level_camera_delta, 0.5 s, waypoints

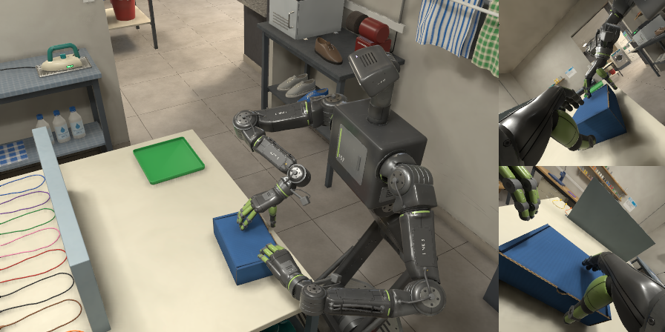R 25 1100 1143, -24 97 -8, -91 -25 -34, 96, tips 15 -12 123, 21 104 125, 4 102 126, -13 106 122, -28 104 102. L 76 1081 955, -32 74 59, 36 67 -65, 66, tips 15 -6 124, 21 -87 125, 4 -87 125, -13 -88 121, -27 -87 109. Base. Camera 1180, 0 60 80, 100 0 0

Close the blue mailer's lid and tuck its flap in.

R501497501500500500500t500500500i501501500m500503499r500500500l500499500 L501499500500500500500t500500500i500500500m500500500r500500500 B500500500
